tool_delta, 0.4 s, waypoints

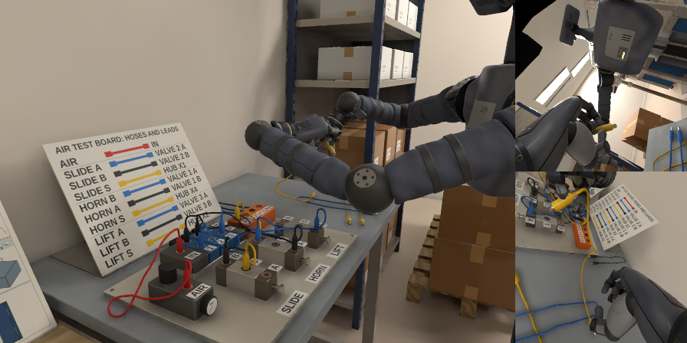R 192 290 1162, 0 100 0, -95 0 -30, 14, tips 17 27 106, 18 68 108, 6 44 74, -10 41 66, -21 39 59. L 195 195 1012, 55 54 64, -76 65 10, 1, tips 18 -35 107, 19 -56 109, 6 -45 63, -10 -43 56, -22 -41 51. Base. Camera 1251, 0 25 97, 100 0 0

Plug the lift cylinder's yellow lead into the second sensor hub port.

R457486531501500551501t500500500i500500500m500500500r500500500l500500499 L500500500500500500499t502483490i503516489m500500500r500501500l501500500 B500500500
